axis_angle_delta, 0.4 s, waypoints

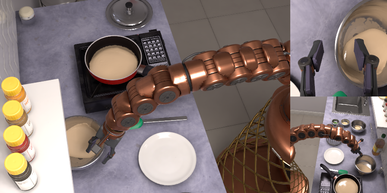R 814 43 110, 45 10 -89, 69 -68 27, 50. Camera 794 608 1300, -12 -53 -84, -98 22 1

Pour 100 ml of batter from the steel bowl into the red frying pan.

position: -1.6 1.8 6.6; rotation: -0.62 0.79 0.04 0.5; gripper: 6.6
